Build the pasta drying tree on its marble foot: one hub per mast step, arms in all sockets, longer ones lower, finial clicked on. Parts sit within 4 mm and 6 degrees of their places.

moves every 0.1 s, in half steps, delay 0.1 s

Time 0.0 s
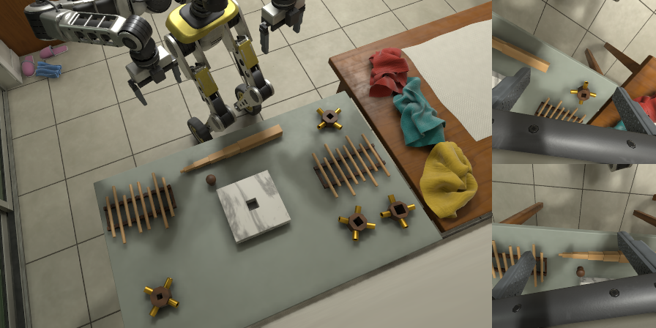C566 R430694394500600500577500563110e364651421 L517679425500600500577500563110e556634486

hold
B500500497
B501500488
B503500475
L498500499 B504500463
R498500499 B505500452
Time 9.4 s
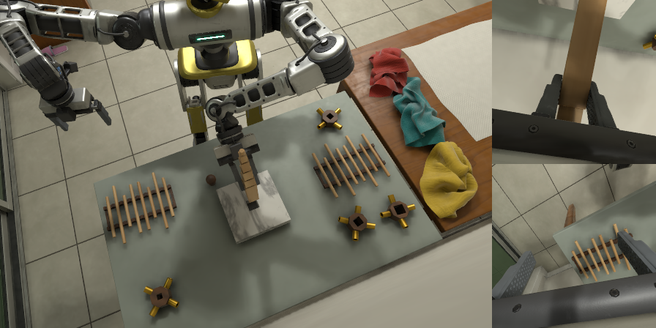C566 R381694367500600500599500512110e339651425 L494704323533555423593494535032e541642374

L503530499e494516494
L502520501
hold
L499500502
hold
hold
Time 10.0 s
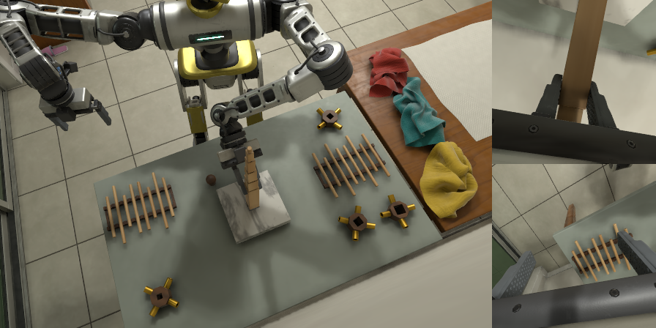C566 R381694367500600500599500512110e339651425 L496710322532550419593500537032e540646373

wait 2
L499498502
hold
L499498502500498500500
hold
L500500500
L501502498
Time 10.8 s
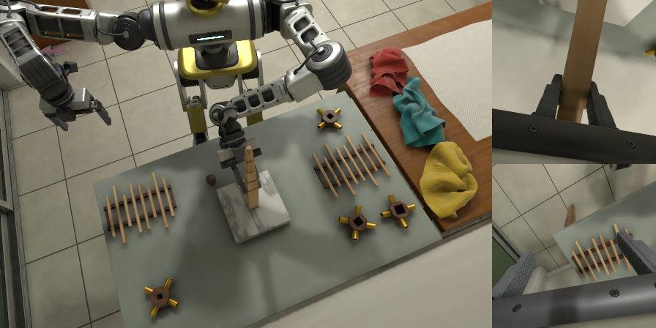C566 R381694367500600500599500512110e339651425 L495710322532550420593500537032e540646373

L501506498
L502508501
L501510503
L500510500
L500508500
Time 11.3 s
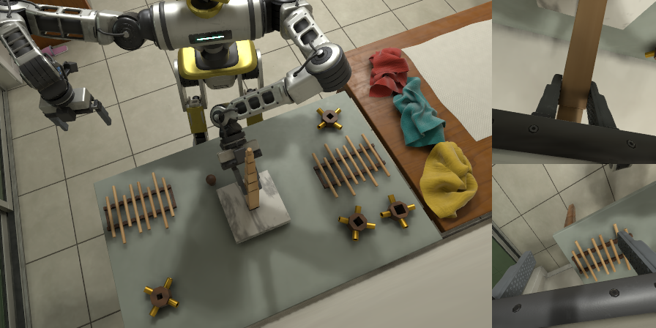C566 R381694367500600500599500512110e339651425 L496711322532550420593500537032e540648372

L500508500
L500510500
L500510500
L500508500
L500508500
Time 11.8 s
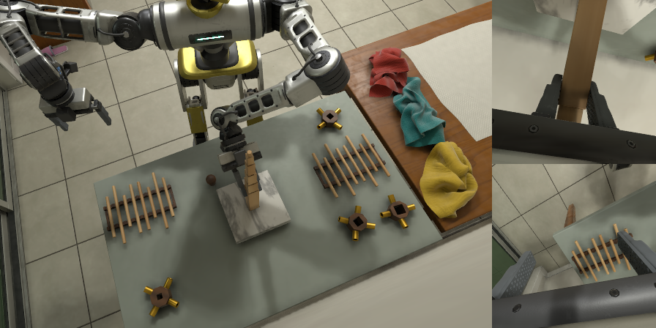C566 R381694367500600500599500512110e339651425 L496714322532550420593500537032e539650372

L500510500
L500510500
L499508502
L499508502
L500510500
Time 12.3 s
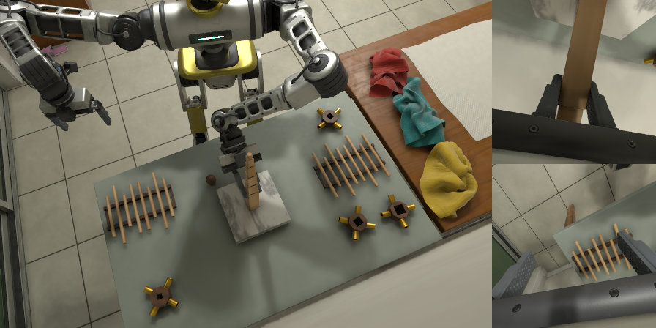C566 R381694367500600500599500512110e339651425 L495717322532550419593500537032e539651371

L500510500e494500498
L500508500
L499504502
hold
hold
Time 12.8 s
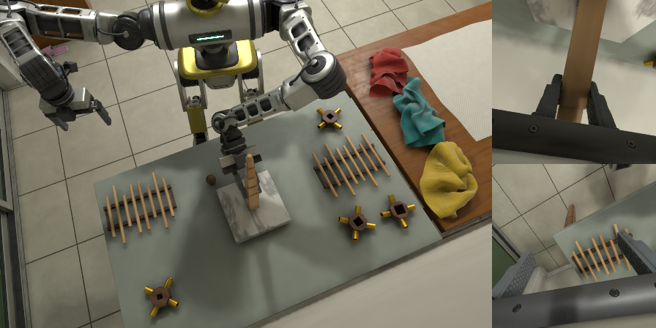C566 R381694367500600500599500512110e339651425 L495719322533549419593500537032e538652371

hold
L500500500500500500500
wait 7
L500500500500500500522
hold
hold
hold
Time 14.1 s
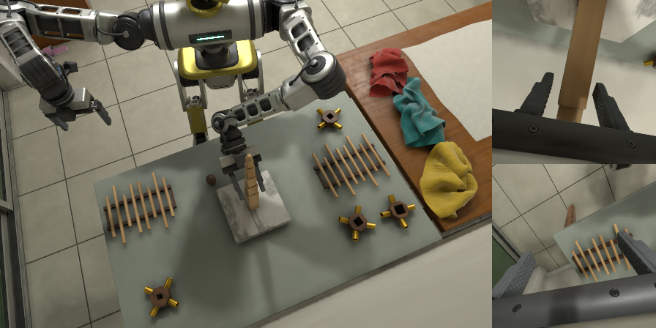C566 R381694367500600500599500512110e339651425 L495719322533549419593500537054e538652371

L498498503
L495486516
L489472529
L485462538
L485454543503502499500
L493448538511506498500e514458516
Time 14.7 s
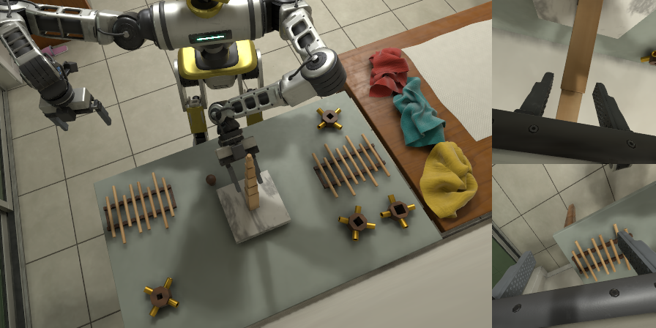C566 R381694367500600500599500512110e339651425 L493714328532549419593500537054e537649371

L507444530524512496514e538446529
L523440527539522494500
L536440525550532496500
L544448521549536500500
L548460518546538505500
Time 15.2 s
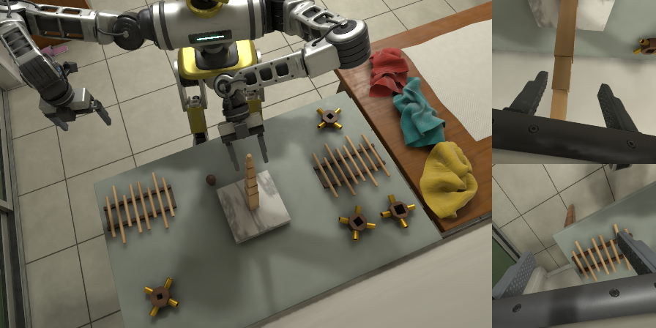C566 R381694367500600500599500512110e339651425 L496699336524566429597490523068e553637382

L550470515542538508500
L554478513540540508500
L557488510536542506500
L560496510536544504500
L566504508532548501500
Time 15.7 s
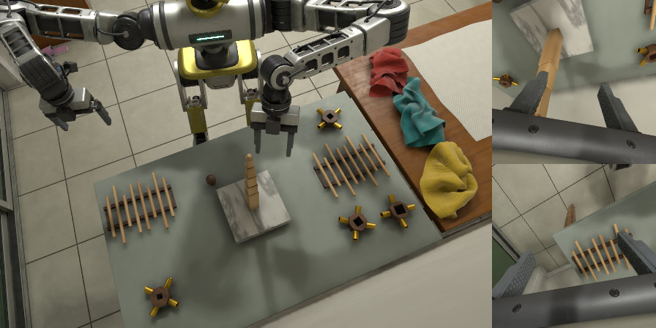C566 R381694367500600500599500512110e339651425 L511690341496592461598496479068e576641398

L571512507527552498500
L579520505525556494500e518522516
L585526499522560488500e510518506
L593536495517562480500e506516502
L601546490512566474500e504516498
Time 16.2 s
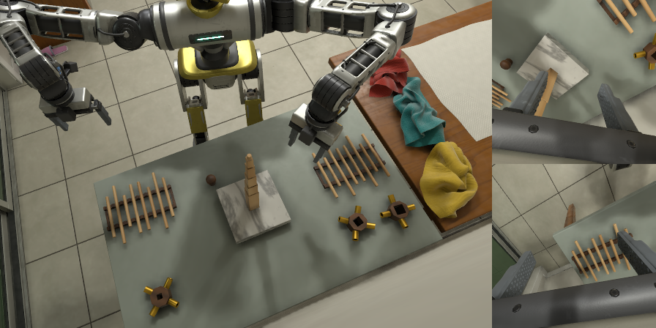C566 R381694367500600500599500512110e339651425 L532694343487599491575504434068e583649404

L608556486505566465500e504516500
L614562480501564458500
L614564473498562451500
L613566467493560448500
L609568462489556443500e509518508
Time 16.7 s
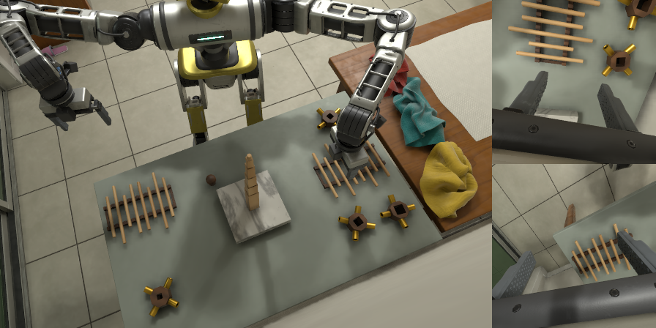C566 R381694367500600500599500512110e339651425 L562709338518598497523493403068e585654404

L607566458488554440500
L602564455489552439500
L594564455491548440500
L580556456494542446500
L562546461498536454500e496536488
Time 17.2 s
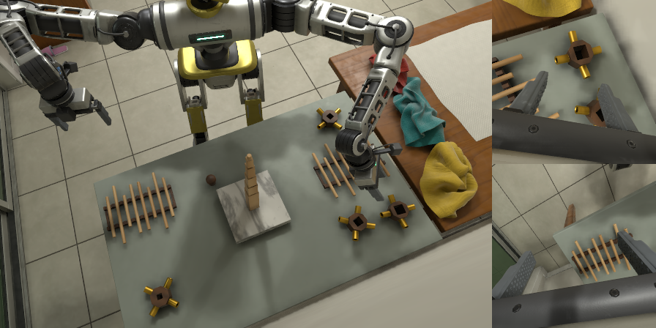C566 R381694367500600500599500512110e339651425 L591728328559575471469488406068e586661405

L540534471501526468500e496532491
L522522481500514481500e495518492
L507508488498508492500
L500502496
L498500499500500500500
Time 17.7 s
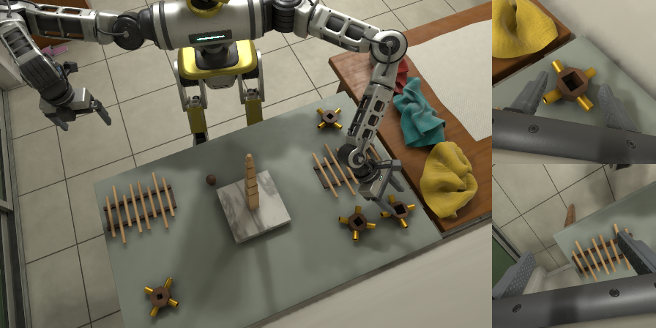C566 R381694367500600500599500512110e339651425 L602736321570559459449500414068e585667402

hold
hold
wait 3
L501502498
hold
hold
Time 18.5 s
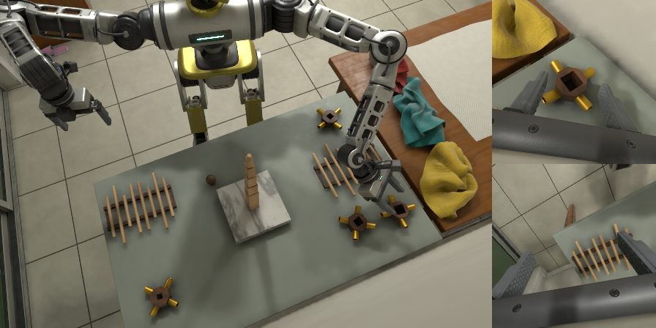C566 R381694367500600500599500512110e339651425 L601736321570559459449500414068e585667402

L501502498
L508520495
L516538489
L523546486
L523546486e491532492
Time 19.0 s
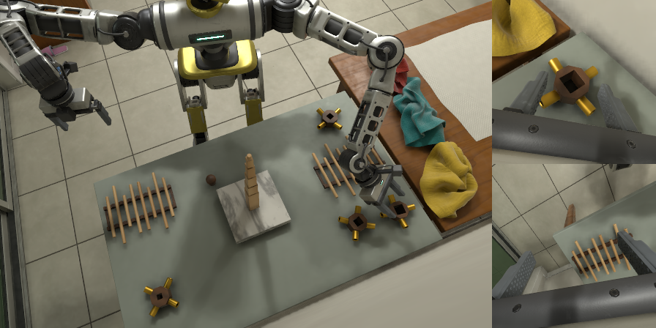C566 R381694367500600500599500512110e339651425 L604742319570559459449500414068e584669400

L518536490e493530493
L511524493e495520497
L505510496e496508495
Le500502500
L500500500
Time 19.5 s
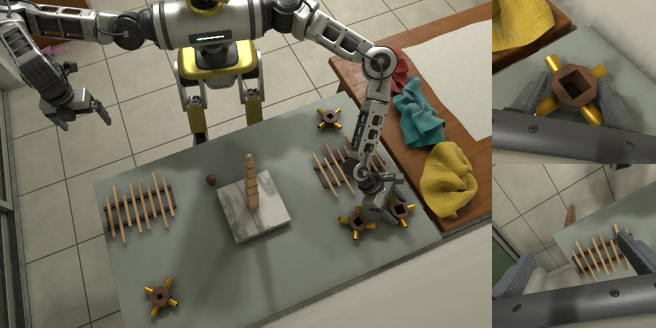C566 R381694367500600500599500512110e339651425 L608749317570559459449500414068e582676398

hold
hold
L500500500500500500460
L500500500500500500460
L500500500500500500460
L500500500500500500490
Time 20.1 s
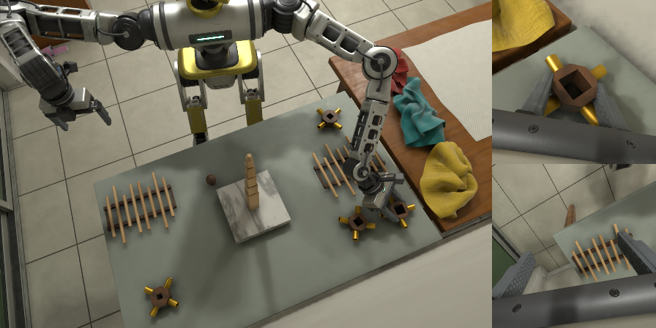C566 R381694367500600500599500512110e339651425 L608749317570559459449500414052e582676398

L500500500500500500490
L500500500500500500490
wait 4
L500480500
L500460500
L494448498500502500500
L479442499502506501500
L452434498502516501500
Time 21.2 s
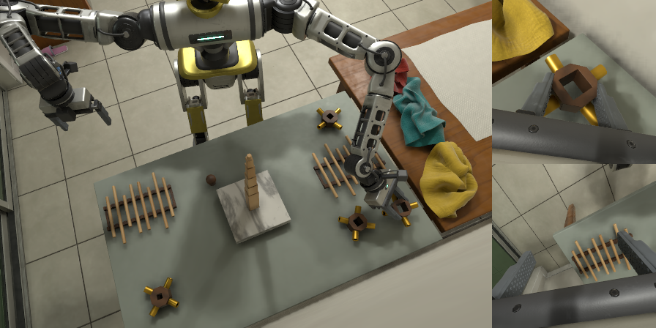C566 R381694367500600500599500512110e339651425 L607742317569559458449500414052e584673400

L427428496504524500500
L409422497504532500500e512462522
L404418499503536502500e513460527
L404418503502538504500e512462529
L402418502501540506500
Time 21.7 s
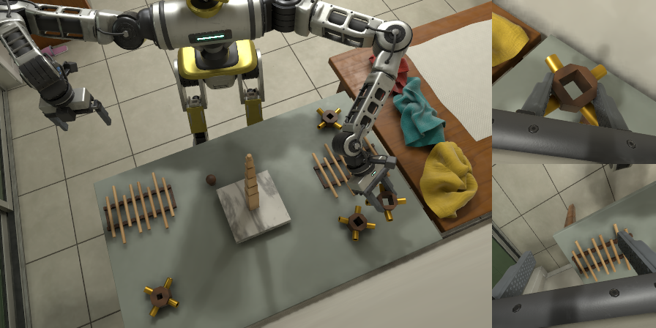C566 R381694367500600500599500512110e339651425 L587721317557561445429502429052e588663407

L401414504500540504500
L402414505500540504500
L404414506500542504500
L403412507498542503500
L403412507497540505500
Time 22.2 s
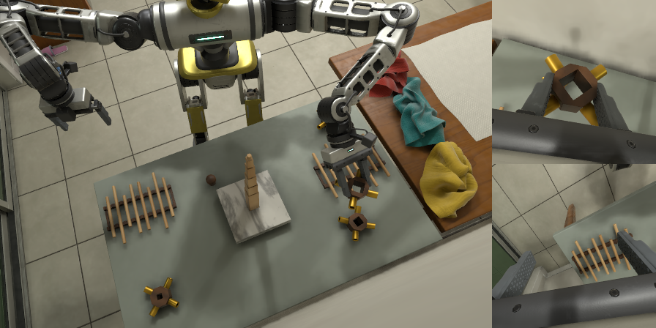C566 R381694367500600500599500512110e339651425 L560698318529563428408499461052e589655413

L403412507498540503500e491464499
L402414509496540502500e487462494
L402414509496538502500e485464490
L402414509496538502500e481464486
L399414510496538502500e475462480
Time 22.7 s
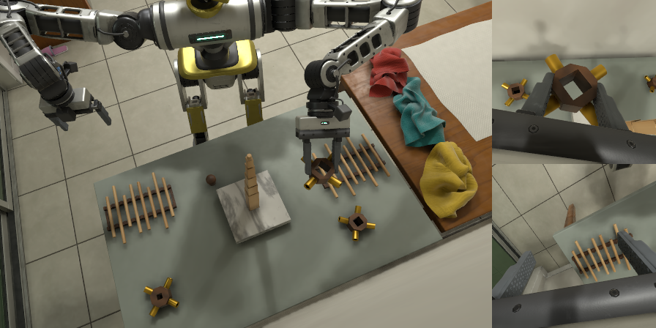C566 R381694367500600500599500512110e339651425 L533674321499561421400495498052e587646413

L398418509496536500500e469460474
L398424509497534498500e463460469
L400434505497530498500e459462467
L408450503496526495500
L431478501498518496500
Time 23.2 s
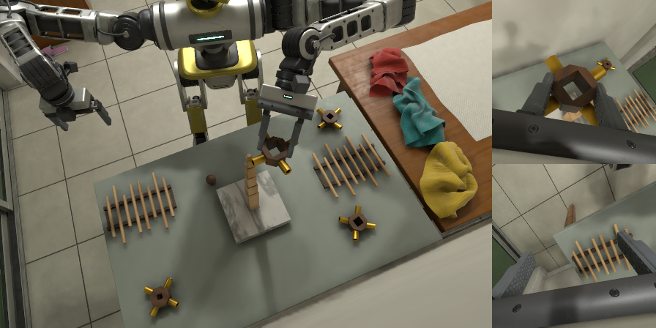C566 R381694367500600500599500512110e339651425 L505652323473559424405497531052e578635405

L455506500499510497500
L479530499498504499500
L493548500
L500556500
L503558499e508516498
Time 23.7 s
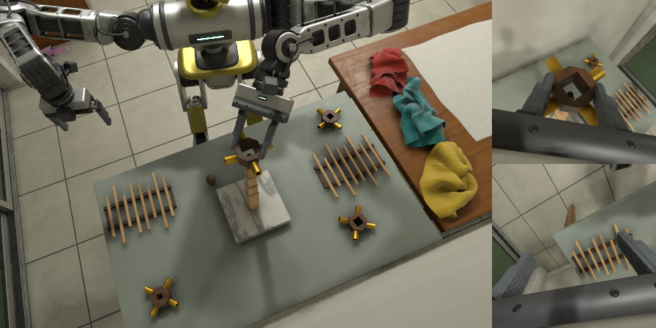C566 R381694367500600500599500512110e339651425 L494654323468559426408500540051e573634400

L502556501
L500556500
L500558500
L500558500
L500558500
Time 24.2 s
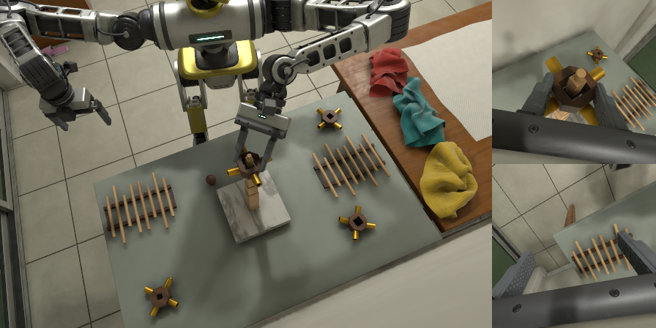C566 R381694367500600500599500512110e339651425 L494671323468558425408500539051e575640398

L500558500
L500558500
L500554500
L500546500
L502534501
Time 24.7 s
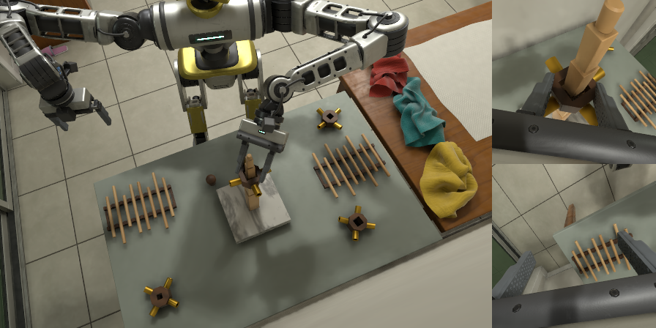C566 R381694367500600500599500512110e339651425 L494686322468559426408500539051e576647395

L502518501
hold
L500500500
hold
L500500500
L499506502
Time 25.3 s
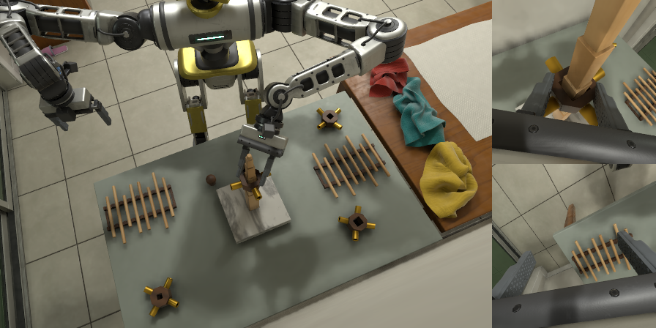C566 R381694367500600500599500512110e339651425 L494692323468559426408500539051e576650394

L499512502
L500516500
L500520500
L500528500
L499532502e499512494
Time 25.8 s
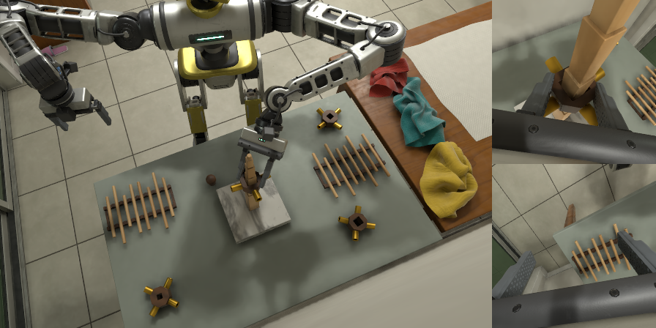C566 R381694367500600500599500512110e339651425 L494696323468559426408500539051e576652394

L499534502
L500534500
L500530500
L500524500
L500516500
